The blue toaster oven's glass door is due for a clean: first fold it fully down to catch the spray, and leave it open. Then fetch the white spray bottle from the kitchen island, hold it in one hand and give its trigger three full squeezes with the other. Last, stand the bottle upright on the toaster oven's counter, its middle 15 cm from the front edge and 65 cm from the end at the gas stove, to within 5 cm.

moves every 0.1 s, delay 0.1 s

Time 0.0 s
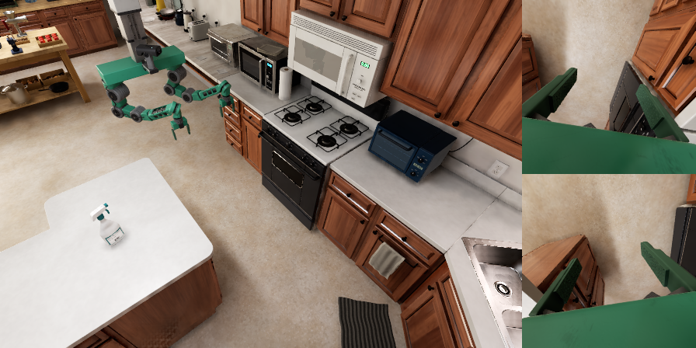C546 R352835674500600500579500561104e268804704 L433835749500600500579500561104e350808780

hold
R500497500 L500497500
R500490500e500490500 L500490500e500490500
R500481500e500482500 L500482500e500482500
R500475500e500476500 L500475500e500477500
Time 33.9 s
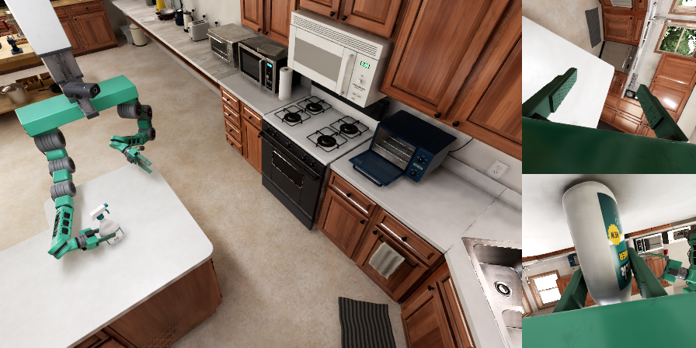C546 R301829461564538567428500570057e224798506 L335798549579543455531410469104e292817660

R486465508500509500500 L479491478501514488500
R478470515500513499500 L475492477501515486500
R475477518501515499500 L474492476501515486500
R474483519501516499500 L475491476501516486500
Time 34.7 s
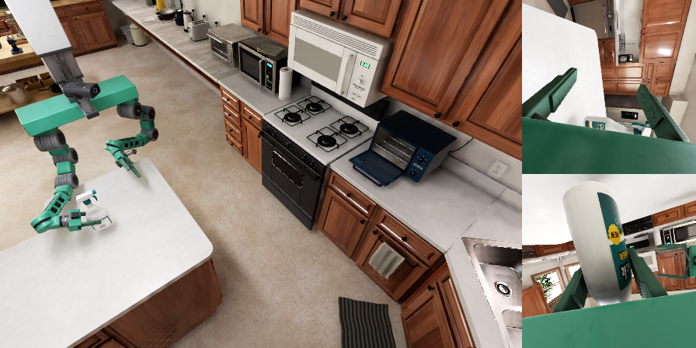C546 R286812472583539541456500590057e209810535 L316792532567519428485409462104e296819661

R474489518500516499500 L474491477501515487500
R476490516500514499500 L474492478501515487500
R478491514500512499500 L476493480501514488500
R483492510500509499500 L481495484501511490500
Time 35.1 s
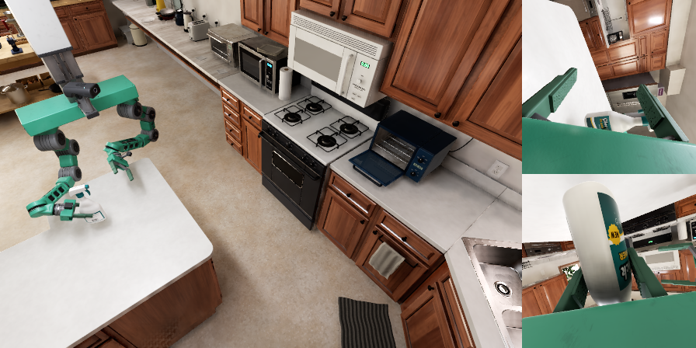C546 R275809479590539522477500597057e203814554 L306788523553509416461414466104e297820660

R489494507500507499500 L487496489501508494500
R495496503 L493498494500504497500
hold
L500500499
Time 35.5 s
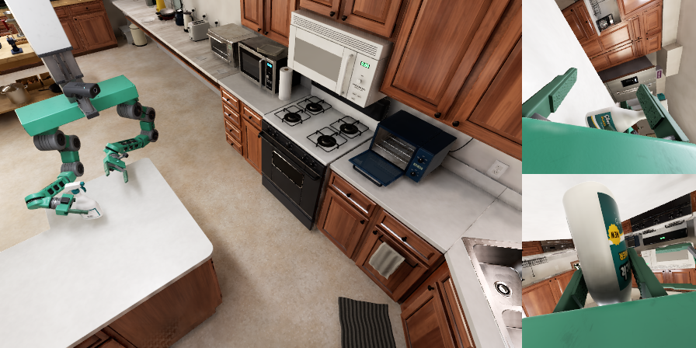C546 R270807482592538512487500599057e202814564 L300787518543506410449419470104e296820659

hold
hold
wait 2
L501500499
hold
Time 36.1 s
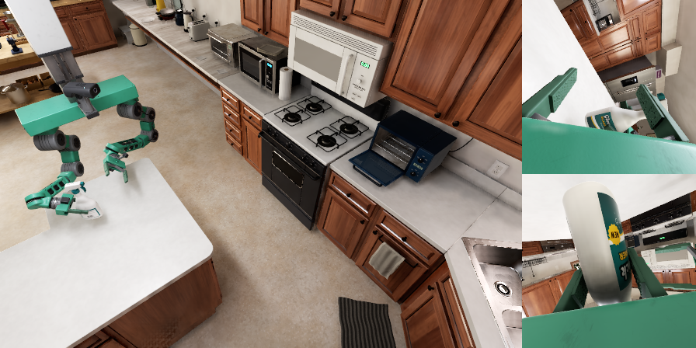C546 R270807482592538512487500599057e202814563 L300787518543505410449419471104e296820659

hold
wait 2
B502501501
B505502502
B510503504
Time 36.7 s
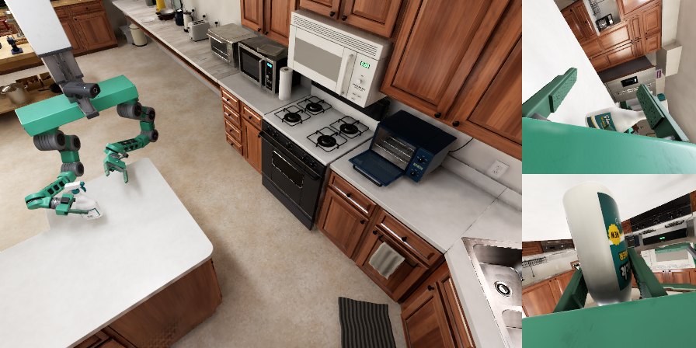C546 R270807482592538512487500599057e202814563 L300787518544505410449419470104e296820659

B514504506
B517506508
B521507509
R500498500 B524508511
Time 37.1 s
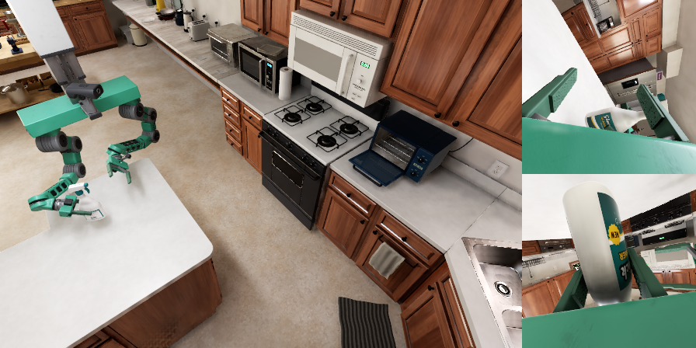C546 R277807480591538514485500599057e208814560 L307787516545505411449419470104e300820657

B528509512
B532511514
B536512516
B538513517
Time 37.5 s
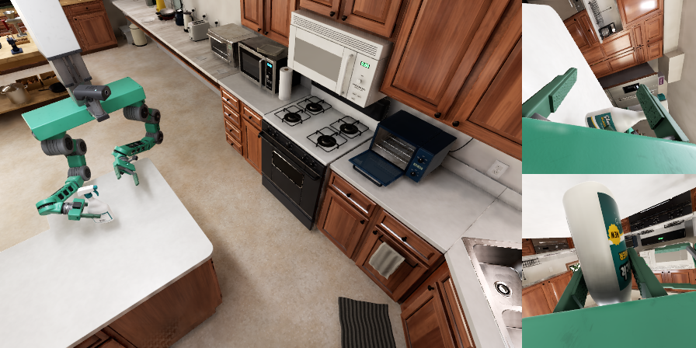C546 R292807475591538517482500598057e220814552 L320787512548505413451419468104e309820653

B541515518
B545516520
B548517522
B551517523
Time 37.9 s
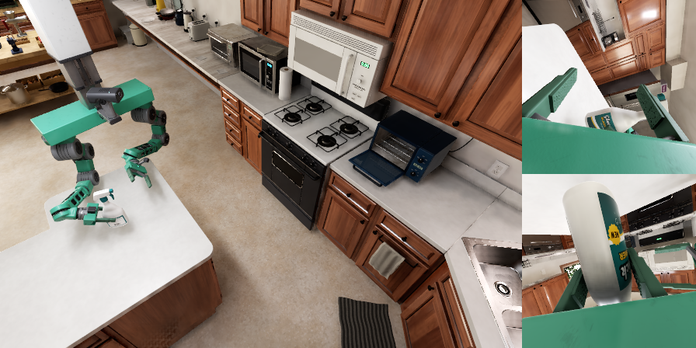C546 R315807469590538522476500597057e239814542 L341787508553505415452419465104e322820648

B554519524
B556520525
B559521526
B561521527
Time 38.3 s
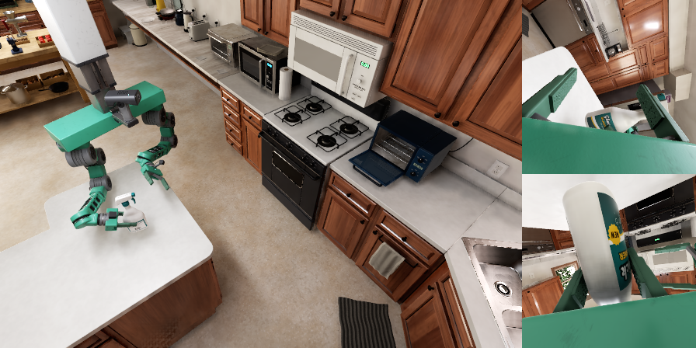C546 R345807463588538528469500595057e264814530 L369787503559505419455419462104e340820642

B563522528
B565523529
B566524529
B568524530
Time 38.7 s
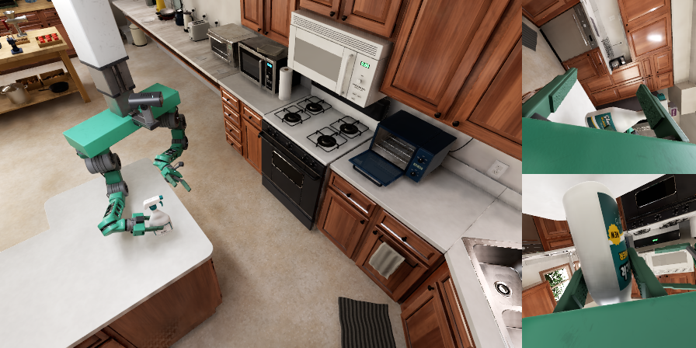C546 R381807458585538536462500592057e295814519 L401787500565505424458419458104e361820636

B569525531
B570525532
B571526532
B572526532
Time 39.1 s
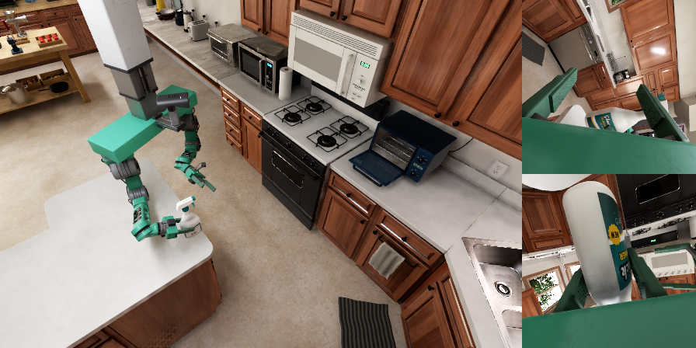C546 R421807457582538543453500588057e329814509 L437787501572505431462419455104e385820632

B573526532
B574526533
B573526533
B573526533
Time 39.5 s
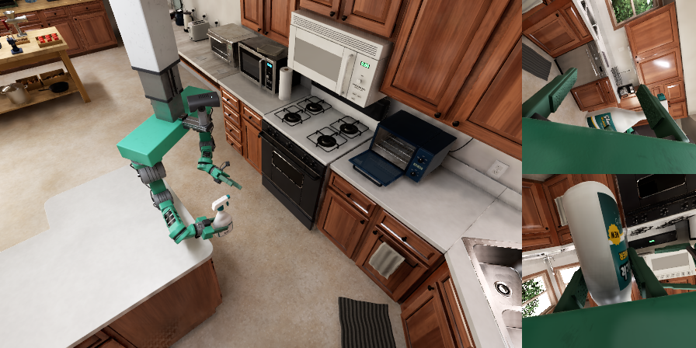C546 R463807459577538551445500584057e367814502 L475787504578505438467419451104e410820630

B573527532
B572526532
B571526532
B571525532
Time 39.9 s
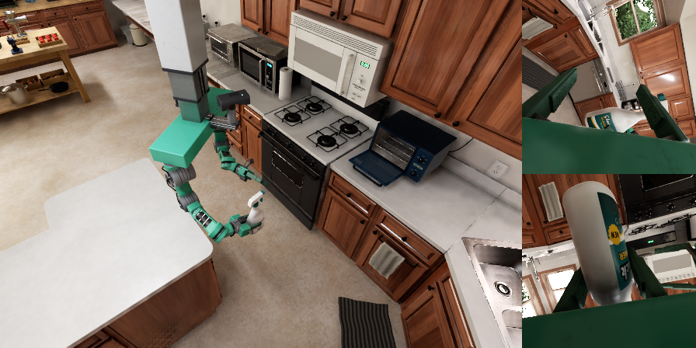C546 R505807465572538558437500578057e405814499 L513787512584505446471419448104e436820630

B570525531
B569524530
B567524530
B566524530
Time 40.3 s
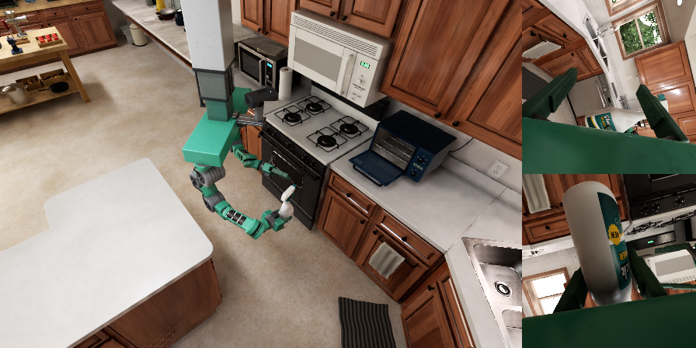C546 R544807475566538564430500572057e441814500 L548787522588505454476419446104e460820633

B564523529
B562522527
B559521526
B557520525
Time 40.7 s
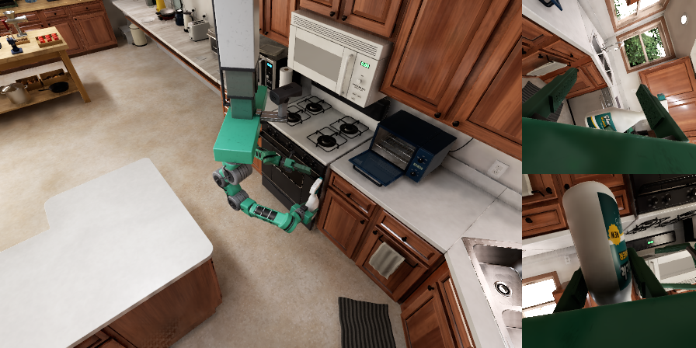C546 R580807488561538570424500566057e475814503 L579787534592505461481419444104e482820637

B554519524
B551518523
B548517522
B546516521
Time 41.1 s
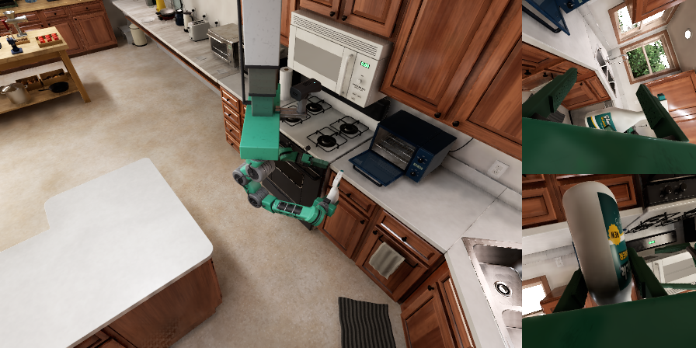C546 R608807500555538574420500560057e503814508 L604787547595505468485419443104e500820643

B544515519
B540513518
B537512516
B533511515
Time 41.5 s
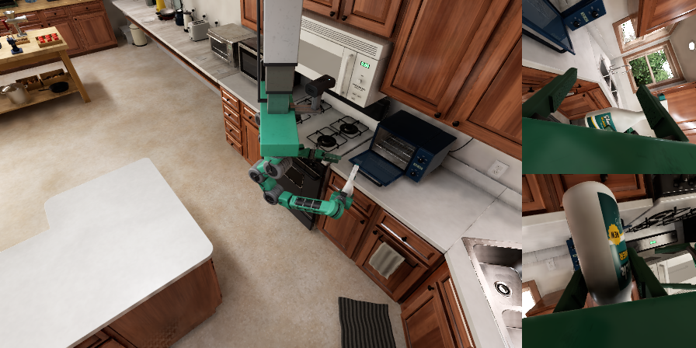C546 R631807512551538577417500555057e525814514 L624787558596505474489419442104e515820648

B529510513
B525509511
B522508510
B518506508
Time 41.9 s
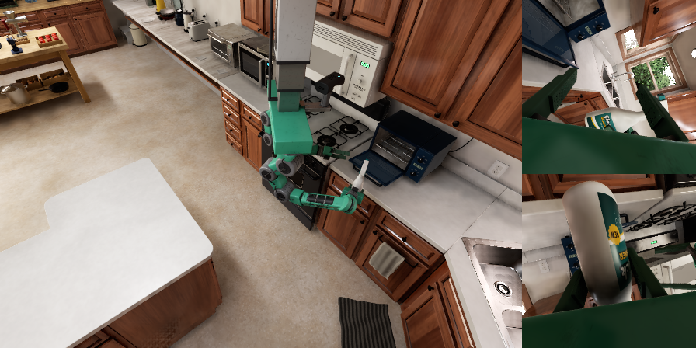C546 R646807521548538579414500552057e540814519 L637787567597505478491419442104e525820652

B515505506
B511503504
B507502503
hold
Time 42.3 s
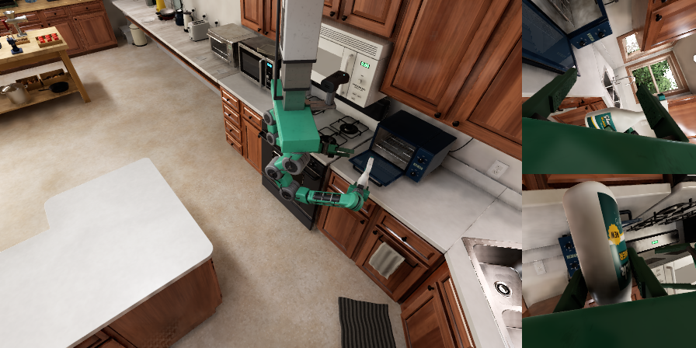C546 R653807525546538580413500550057e548814521 L644787571598505479492419442104e530820654

hold
hold
hold
hold
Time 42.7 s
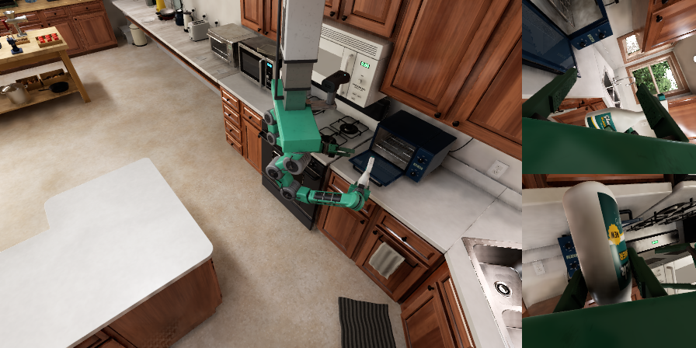C546 R654807526546538580413500550057e549814521 L644787572598505480492419442104e530820654

R500502498497501501500 L502501493502502499486
R499506496494502503500 L503503484504505498500
R499511494490504506500 L504504474506509496500
R499514492488505507500 L505505467508512495500
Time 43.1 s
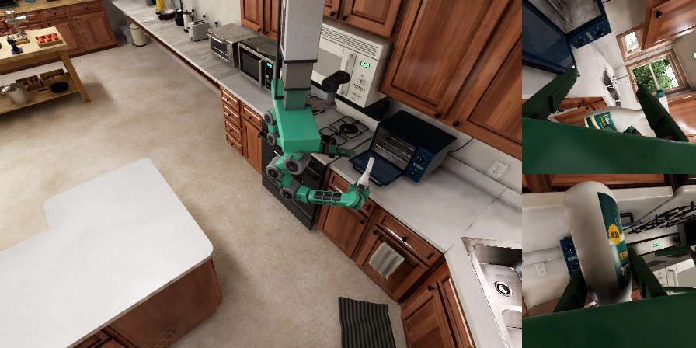C546 R654809525546542578414500551057e548814521 L645787569597505477489421440104e531820653

R499515492486506508500 L506507463509513494500
R498515491486506508500 L506507462509513494500
R498515490486506508500 L505507461509514494500
R497515490486506508500 L505506462509514494500
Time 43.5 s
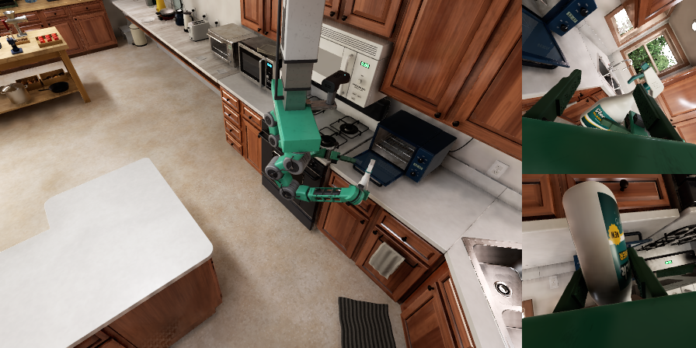C546 R653815522546561564418501558057e547814522 L647790555592501462474430434090e533821649

R497513491487505507500 L504506466509512494500
R498511492489504506500 L504506470508511495500
R499508494491503505500 L503505477506509496500
R499504495494503503500 L502503484504506498500
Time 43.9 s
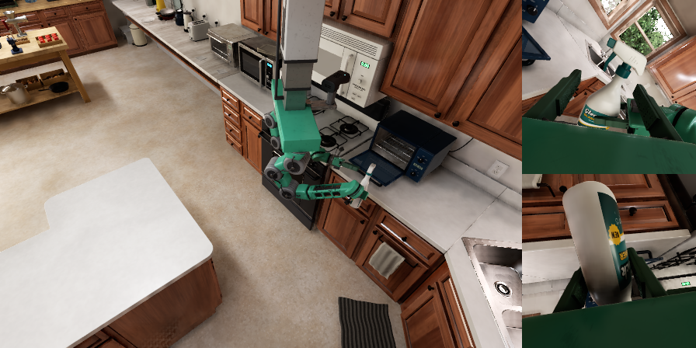C546 R652822519543576548422504563057e546814522 L649792541585500447457441432090e537821644

R499500497497502501500 L501501492
hold
hold
hold
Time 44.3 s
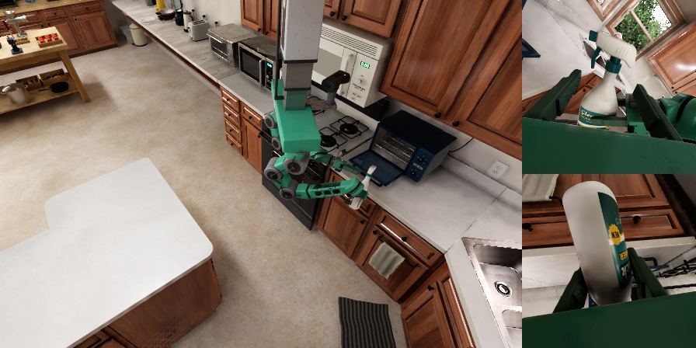C546 R652823517542581542424506565057e546814522 L649793537582500443453444432090e539821642

L509500495500501499496
L518499489
R501498499 L527499484
L530498482
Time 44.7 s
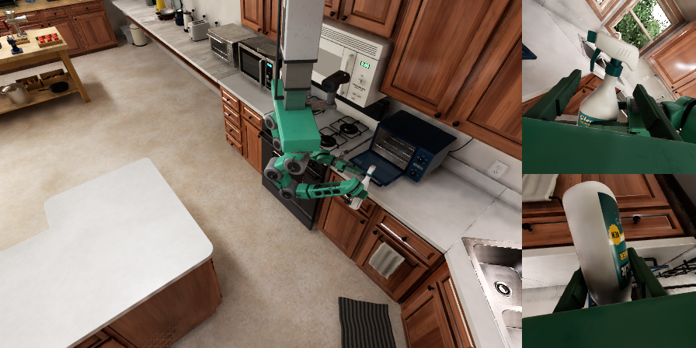C546 R652823517542581542424506565057e546814522 L654793535581500442452444432089e541821640

L528500482
L523500484
L516500488
L511500492
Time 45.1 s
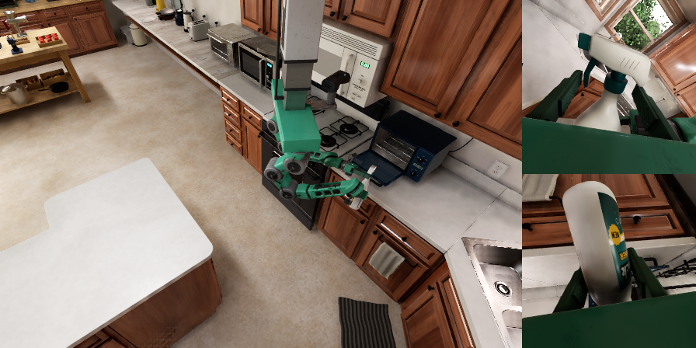C546 R652823517542581542424506565057e546814522 L664793528581499442452444432086e549820631

L506500496
hold
hold
L500499500500500500460
L500499500500500500460
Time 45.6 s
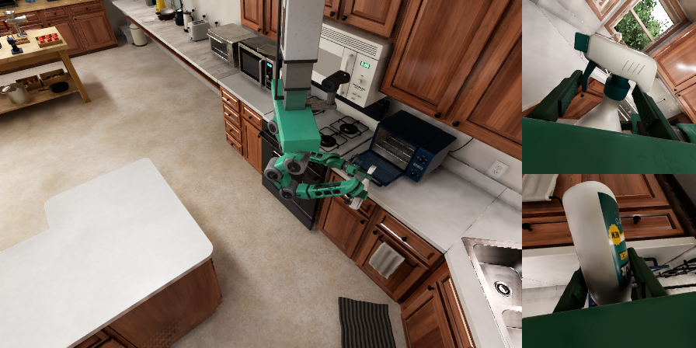C546 R652824517542581542424506565057e546814522 L666793527581500442452444432086e551820628

L500500500500500500460
hold
L500500499500500500460
L500499499500500500467
